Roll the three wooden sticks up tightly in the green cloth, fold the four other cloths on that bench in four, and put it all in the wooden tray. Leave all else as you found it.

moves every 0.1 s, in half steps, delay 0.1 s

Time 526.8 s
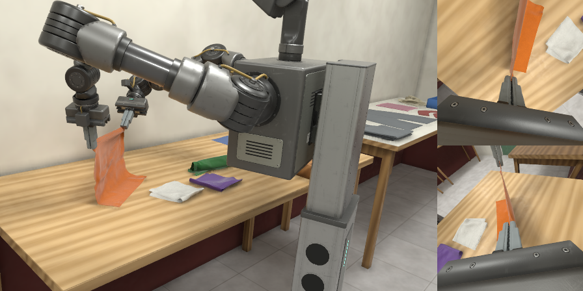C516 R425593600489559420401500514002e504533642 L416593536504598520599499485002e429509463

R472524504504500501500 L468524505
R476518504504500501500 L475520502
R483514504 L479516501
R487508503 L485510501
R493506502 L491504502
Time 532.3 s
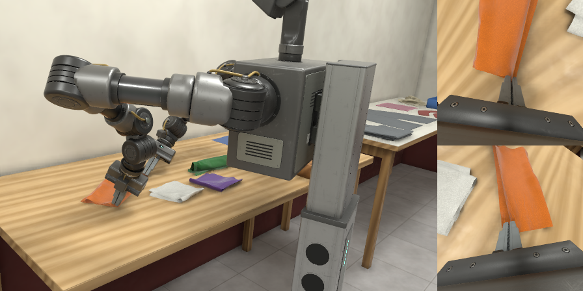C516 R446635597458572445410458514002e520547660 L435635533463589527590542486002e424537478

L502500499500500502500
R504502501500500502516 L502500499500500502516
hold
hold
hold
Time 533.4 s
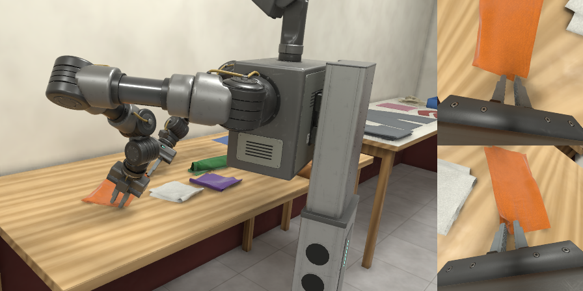C516 R446635597455570445412455514016e522548660 L436635532461588527589544486018e424537480

R510500500 L502492500
R510492502 L504486499
R507484506 L505480497
R503482503503500497500 L505480497
R502486500503502495503 L502486499499500496503
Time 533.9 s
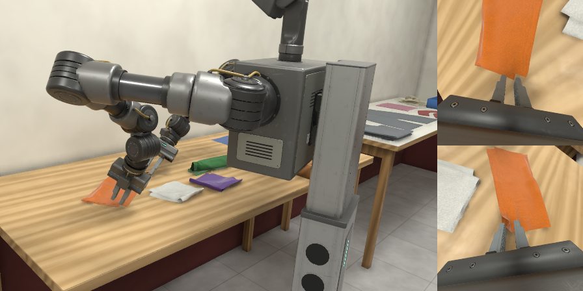C516 R448632598456571445411456514018e523545661 L437631532461588527589544486018e425534480

R502484499506504491500 L502486499498500491500
R502480499511504488505 L502480499498500489500
R504472499514506485500 L504472499499500487500
R506470499515506481500 L506470499497500485504
R506470499515506481500 L504470499497500485500e504464476
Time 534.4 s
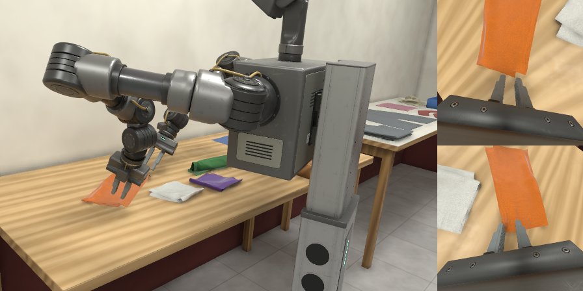C516 R449627598463580454407465514023e519535658 L438626532470592526593535485025e425528475

R505472497514506483503 L504474499497500485500
R504478499512506484500 L504478499499500487500
R502482499509504488500 L504482501498500489500
R502488500506502493500 L502488500
R502492500503500497500 L502492500499500496500
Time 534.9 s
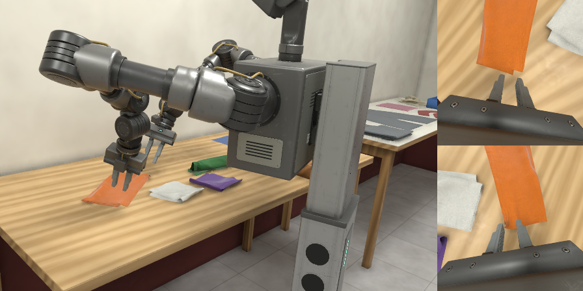C516 R450622597470588463405474515026e515527653 L438621532479595524596525485025e426523471

hold
R500498500500500498500
hold
hold
hold
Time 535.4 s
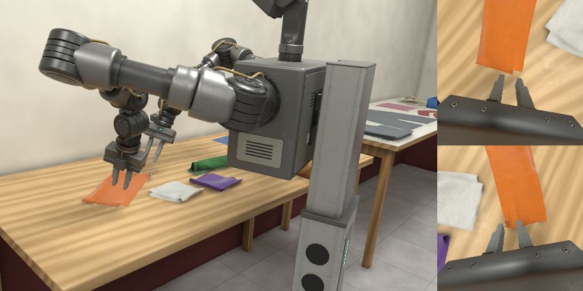C516 R450621597472589463404476515026e514526652 L439620532480595524596524485025e426522470

R500498498500508498500 L498500501500502500500
R500496498500518492500 L495498503500504500503
R501490496499534485500 L490496506499506498500
R501486494499548477500e483480477 L484496506499510496500
R501482494499562471500e477472468 L481496510499512496500
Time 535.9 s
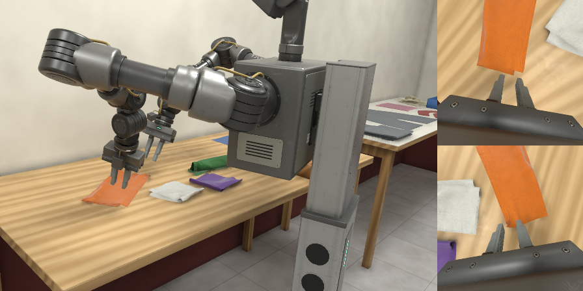C516 R450620597473591469408485535026e512524650 L437620533482595524595523481025e426522468

R499480494500572467503e472474462 L477494511497514495504
R502480492500576467500 L476492513497516495500
R502480492500576467500 L476492513497516495500
R502478492500578465500 L478494513499516496500
R502478492500578465500 L478494513499516496500
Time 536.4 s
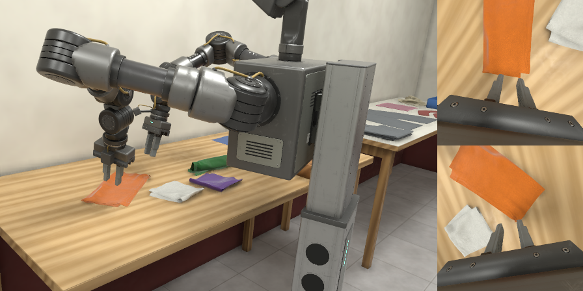C516 R450615595483597481441505581029e507520643 L431618536489596524593518469029e426522467

R502480492500578467500 L479494511497514495500
R502484492499578471500 L478492513497514495504
R502488492495580478503 L478492515497516495500
R504492493495582486500 L478494513499516496500
R504496493494582490500e504510509 L476494513499516498500
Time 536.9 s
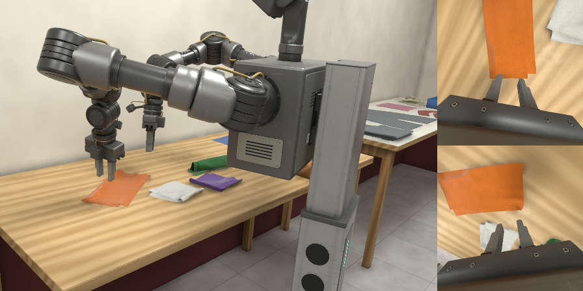C516 R451611593497599485509515599032e501520635 L426617539496597523589514456033e426522467

R502496490494584490500e504510509 L476492513499514498500
R500494490496584493500e503516511 L476492513497514495500
R502496490496584491503e502522511 L477494511497516495503
R502496490494582490500e502518509 L478494513497516495500
R502496490494584490500e501518506 L478494513499514496500
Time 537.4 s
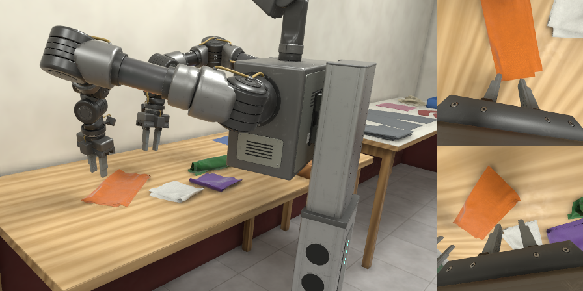C516 R451610591494599485573515566035e502524638 L420615542503598521582510444036e426521471

R502498490494584492500e502520509 L478492513499514496500
R504504491492582492500e503522511 L479494511497516495500
R502506490489582493500e504520509 L477494511497516495500
R502506492489582493503 L476494513497514495503
R502506490489584493500e503508505 L476492513497514495500
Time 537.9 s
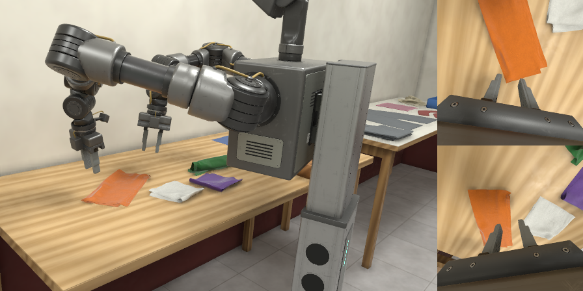C516 R452610588489598484599511500035e503529640 L414614545510598519575505434036e426520477

R502506490489584493504e501502502 L478492513499516498500
R504506491491578494500e500508502 L479494511499514498500
R502506490491570494500e498512500 L481494510499512496500
R502506492491558494500e498514500 L485496509499510496500
R501504496493546496500 L488496507499508498500
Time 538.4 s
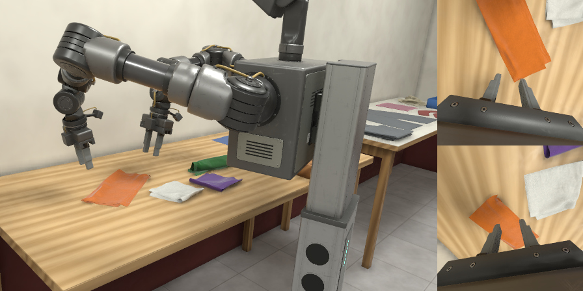C516 R452612586484598485578504437039e503531641 L409612548516597516566501425039e428520485

R501500496497532497500 L490496506498506500500
R502502499499520498500
L498500500500502500500
hold
R500500498500500500500 L500500500
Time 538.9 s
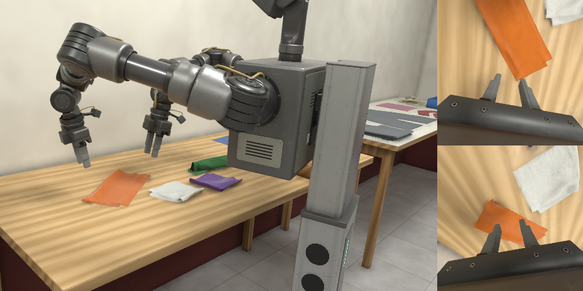C516 R452612586483598486563500422039e503533641 L407612549517597514563500422039e428520489

hold
hold
hold
R499500498500504500500 L501500504500502500500
R495502495500508500503 L500502508500506500503
R493504488500514500500 L502504517500514500500
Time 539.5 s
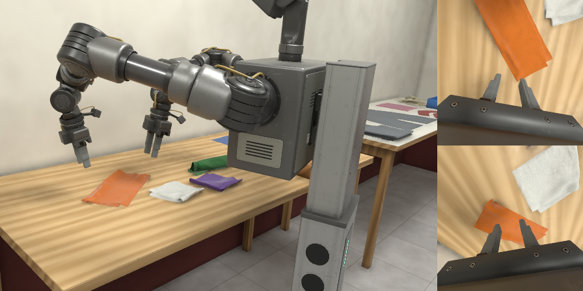C516 R452612585482598487561500421039e502533640 L407612550518597514562500421039e429520491

R490506481500518500500 L503506523500520500500
R487508476500524500500e482494473 L503508530500526500500
R486508474500530500500e480484464 L502510533500530500500e513516555
R484508473500532498500e477488461 L502510535500530498500e516526560
R484510471500530498500e477500461 L504512536500530498500e520530562
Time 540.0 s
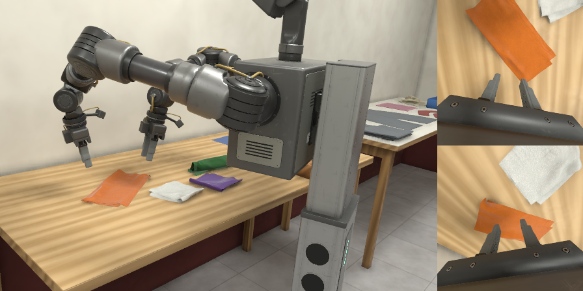C516 R449614580480598490545500411042e499532635 L407613556520597510545500411042e431521500

R484510473500530500500 L504512536500530500500e524522563
R484512473500530500503 L506512536500532500503e528518564
R481514475500530500500 L508514533500532500500e530524563
R481518475500530500500 L511518530500530500500e527530556
R478524480502532500500 L517524523500530500500
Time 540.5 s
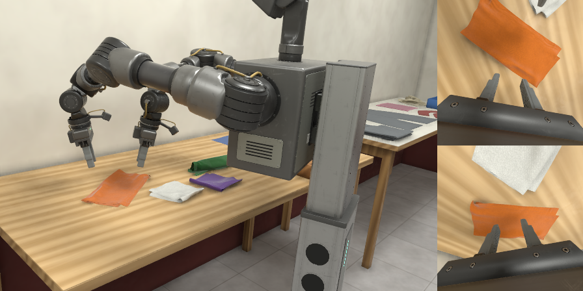C516 R445617573479598496520500402045e493534625 L409617565523597504519500402045e437528516

R474528481500532500500 L522530518500530500500
R473532483500530500500 L525532514500530500500
R475534486500530500500 L527534515500530500500
R476536488502528500500 L525536514500528500500e516530529
R478538488500524500500 L522538512500524500500e517534525
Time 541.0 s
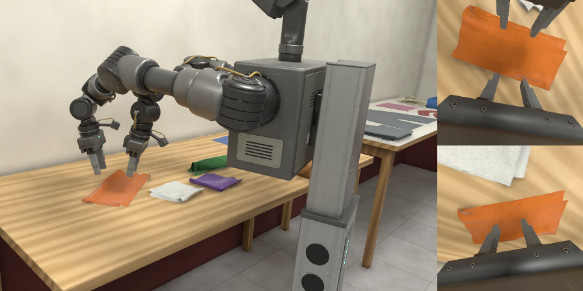C516 R439625569480598502492500400045e489540614 L415625569524597498493500400045e442533525

R485536492500514500500 L515538508500516500500
R493534496500508502500 L507534504500508500500
R496524499 L504524501
R500516498 L502514500
L500508500
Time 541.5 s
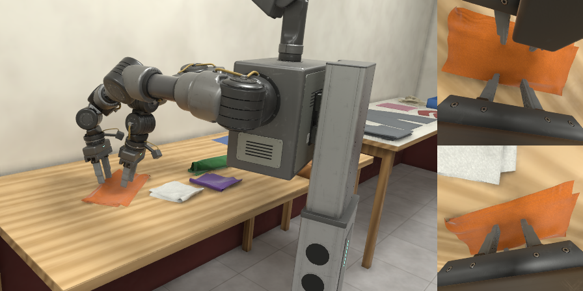C516 R436633568479598504482500402045e487547609 L417633571524597495483500402045e444541529

R500504500 L500506500
R500504500 L500506500
R500508500 L500508500
R500510500 L500510500
R500512500 L500510500500500500497
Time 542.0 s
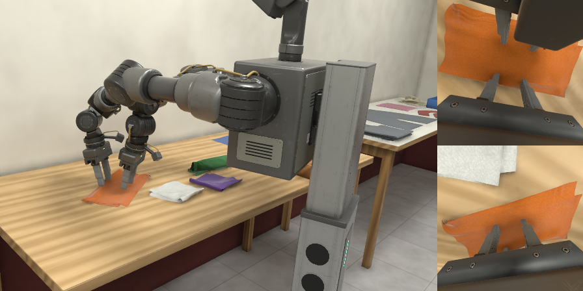C516 R436635567479598504483500402045e487548609 L417635571524597496483500401045e445542529

R500512500 L500510500
R500510500 L500510500
R500508500 L500510500
R500508500 L500508500
R502508500500500498497 L500506500
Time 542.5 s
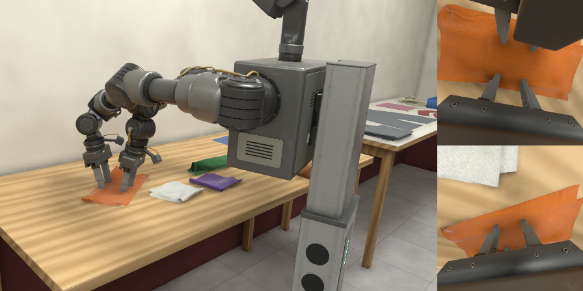C516 R436637568479598504483500402045e487550608 L417637571524597496483500401042e445545530

hold
R500508500 L500506500500500500503
R500508500500500500496 L500506500500500500496
hold
hold
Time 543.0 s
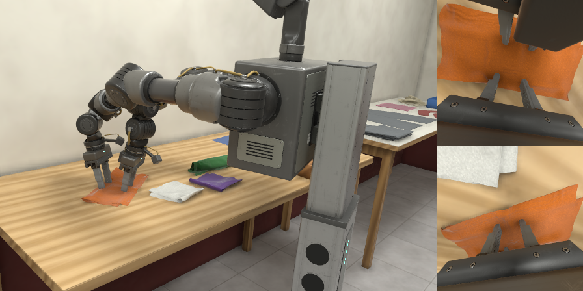C516 R436637567479598504482500402039e487550608 L417637571523597496483500401044e445545529

hold
hold
hold
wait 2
R500508502500500498493 L500506500500500500494
hold
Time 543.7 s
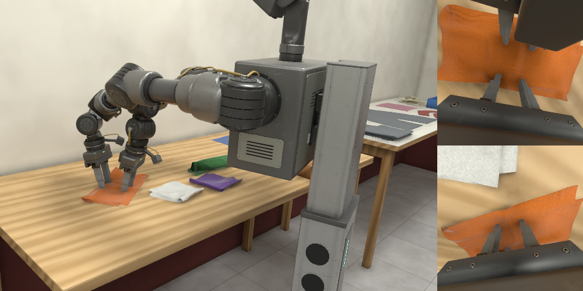C516 R436637567479598504482500402039e487550608 L417637571523597496483500401033e445544529

hold
hold
R500508502500500500494 L500506500500500500494
hold
hold
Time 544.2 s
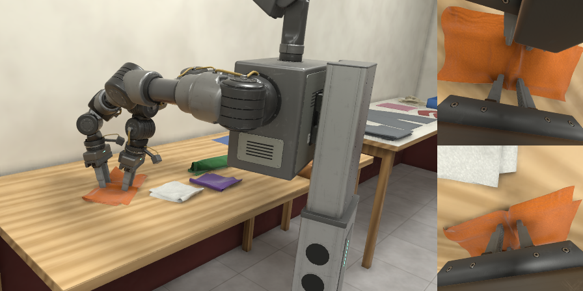C516 R436637567479598504482500402027e487550608 L417637571523597496483500401027e445544529

hold
R500508500500500500494 L500506500499500498494
hold
hold
hold
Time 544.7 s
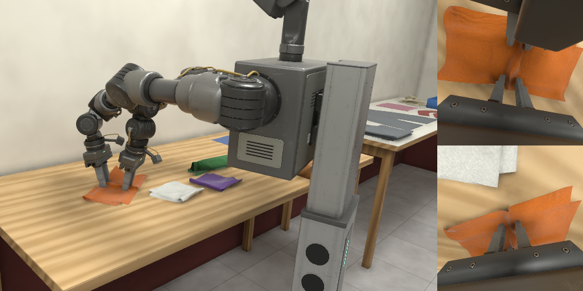C516 R436637567479598504482500402022e487550608 L417637571524597496483500401022e445545530

R501508502500500498493 L500506500500500500494
hold
hold
hold
R500508500500500500494 L500506500500500500494
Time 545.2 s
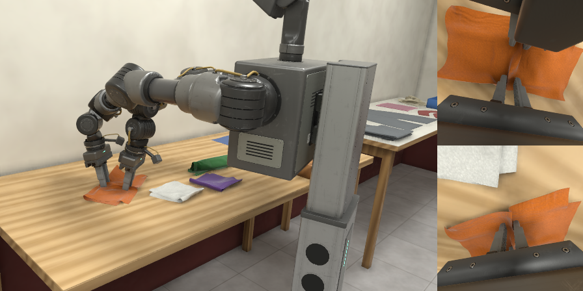C516 R436637567479598504482500402016e487550608 L417637571523597496483500401016e445545530

hold
hold
hold
R500508502500500498496 L498506500500500498496
R500508502500500498504
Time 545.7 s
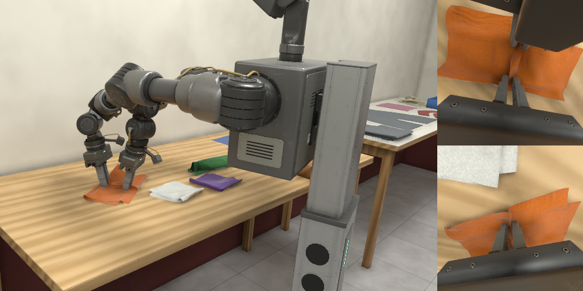C516 R436637567479598504482500402007e487550608 L417637571524597496483500401005e445545529

hold
hold
R500508500500498500490 L500506500498502500495
hold
L500506500500500500500
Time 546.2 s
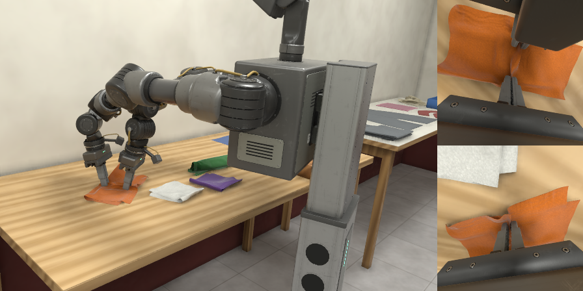C516 R436637567479598504483500402005e487550608 L417637571524597496483500402002e445545530

hold
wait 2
R501508502
R501506502 L500502498
R501504502
L498500500
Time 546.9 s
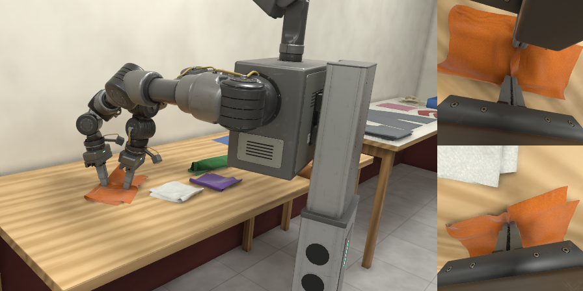C516 R436637567479598504483500401003e487550608 L417637571524597496483500401002e445544529

R500502500 L498498500
L500498500
hold
hold
R502502500
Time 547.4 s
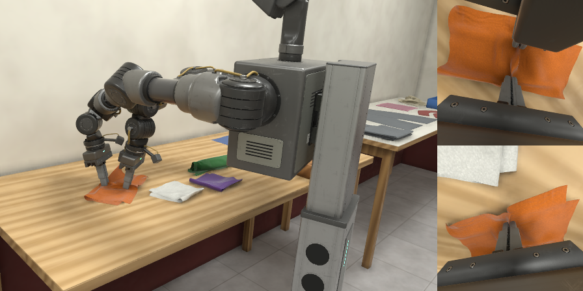C516 R436637567479598504483500401002e487549608 L417637571524597496483500401002e445544529

hold
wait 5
R502500500 L500496500
R502494500 L500490500
R502482500 L500478500
R500470500 L500470500
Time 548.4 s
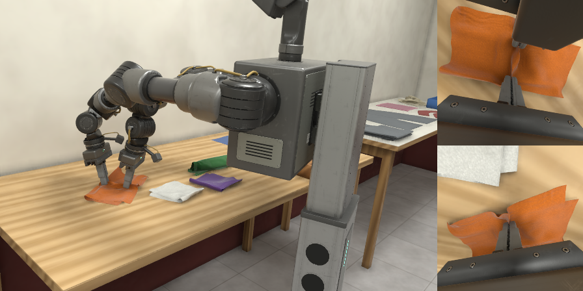C516 R436635568479598504483500401002e487549608 L417635571524597496483500401002e445543529

R500460500e498470501 L500460500
R500456500e498466501 L500454500
R502454500e499464504 L500454500
R500452500 L502454500
R500452500 L502452500
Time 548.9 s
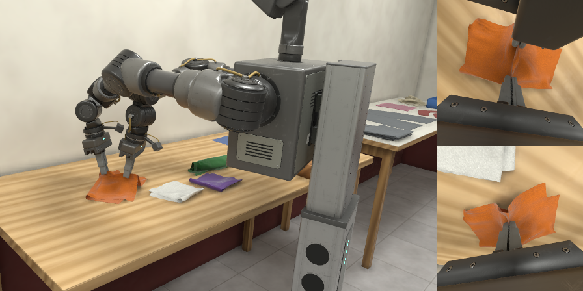C516 R436624568479598504483500401002e487540609 L417624571524597496483500401002e444534527

R500454500e502458500 L500452500
R502454500e502452499 L500452498
R502452499e503452497 L500454498
R500452498e505452497 L500454500
R500454500e506446493 L500454500
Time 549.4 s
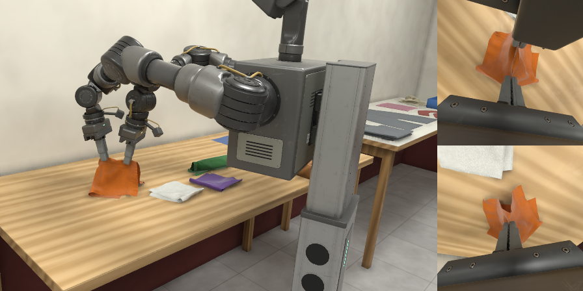C516 R436613567479598504483500401002e488531609 L417613571524597496483500401002e444527526

R500454500 L502454500
R500454500 L500452500
R500456500e507460496 L500456500
R500460500e510454494 L500460500
R500466500e508464494 L500468500
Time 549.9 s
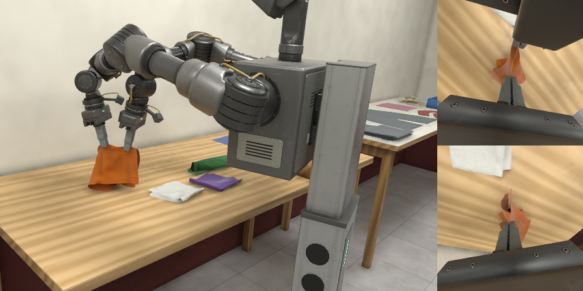C516 R436602568479598504483500401002e489520608 L417602571524597496483500401002e445519526

R500474500e505476495 L502474500
R500484500 L502482500
R500490500 L500488500
hold
R500498500
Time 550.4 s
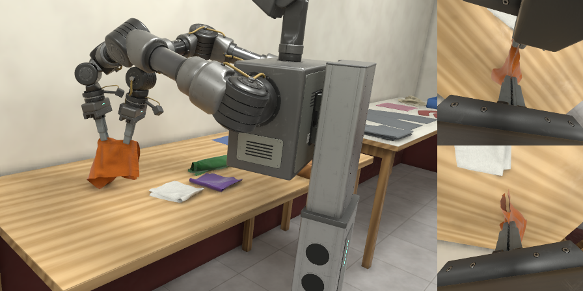C516 R436597567479598504483500401002e491514607 L417596571524597496483500401002e447515526

hold
hold
hold
hold
hold
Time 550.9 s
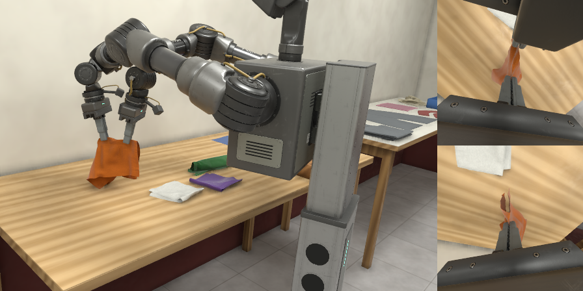C516 R436597567479598504483500401002e491514607 L417597571524597496483500401002e447515526

hold
hold
hold
hold
hold
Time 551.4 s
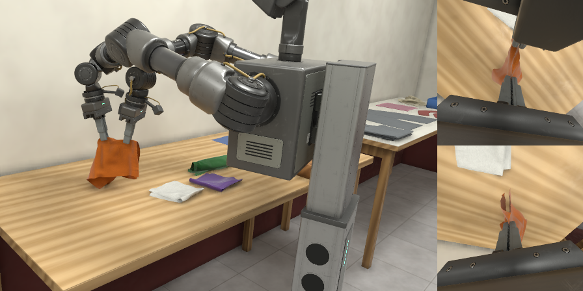C516 R436597567479598504483500401002e491514607 L417597571524597496483500401002e447515526

hold
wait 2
R501494502500498500500 L502494500500498500500
R503488505500496500500 L502488500500494500500
R504478507500490500500 L504476501500488500500
R506470510500484500500 L506468499500484500500
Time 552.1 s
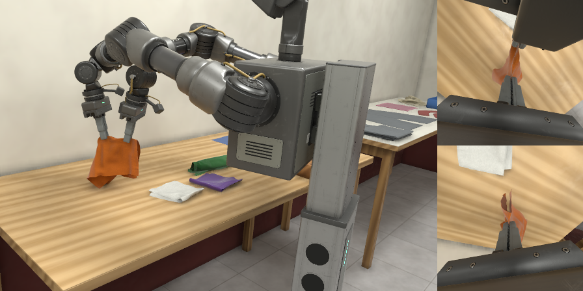C516 R436595568479598503485500401002e491513608 L417595571524597497485500401002e447514525

R507460514500480500500 L508458500500478500500
R508454516500476500500 L510454500500476500500
R508454516500476500500 L510452500500474500500
R508452516500476500500 L510450500500474500500
R508454516500476500500 L508450500498474500500
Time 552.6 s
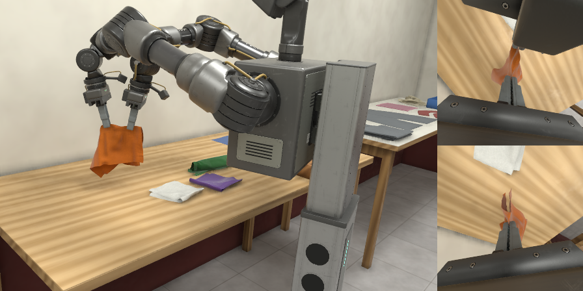C516 R438585572479598499504500400002e495507613 L419584571524597502506500400002e446508521

R508454516500474500500 L510452500498474500500e505466481
R508456518500474500500 L512456503500474500500
R509458521500474498500 L514460503500474500500
R509462521500472498500 L515464506500472498500e500474475
R507466522500472500500 L517468506500472500500
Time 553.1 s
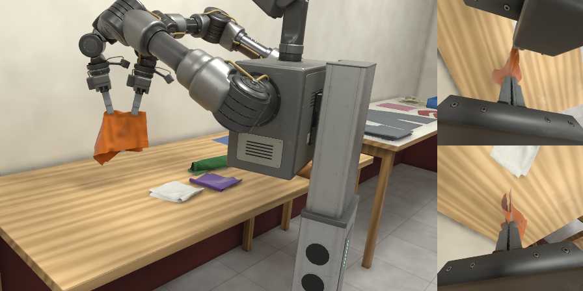C516 R440574576480598495526500404002e500500619 L422573572523597507528500404002e446501516

R509470523500472500500e524476520 L517470508500474500500
R509472523500472500500e522476518 L518474509500474500500e497482477
R510474525500472500500e522480518 L518474509500472500500e498482475
R509476523500472500500 L520476509500472500500e497486477
R509476523500472500500 L520476509500474500500e500486482
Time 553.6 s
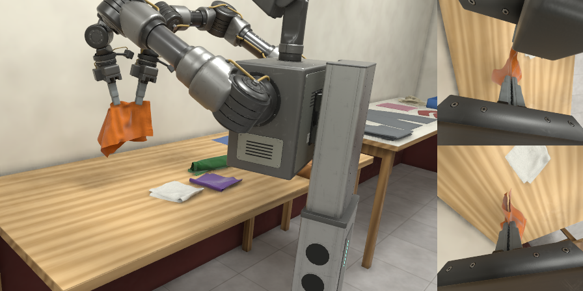C516 R442567582482598490549500413002e506494623 L427566574520597512550500414002e446495510

R509476523500472500500 L518476509500474498500e501484480
R508476525500474500500 L520476509500474498500
R508474525500474500500 L520476509500472500500
R509476523500472500500 L518476509500472500500
R509476523500472500500 L518476509500474500500e503486486
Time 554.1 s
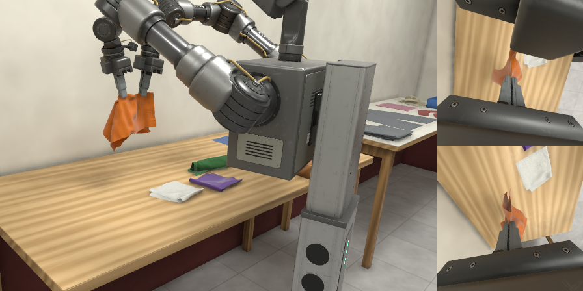C516 R444560589485598485571500429002e511489627 L432559576517597517571500430002e446492505

R509478521500474500500 L518478509500476500500e509480488
R509478521500476500500 L517480508500478500500e509482490
R508482516500480500500 L515484506500480500500
R505486514500486500500 L511486505500484500500
R502492509500490498500 L508490502500490500500
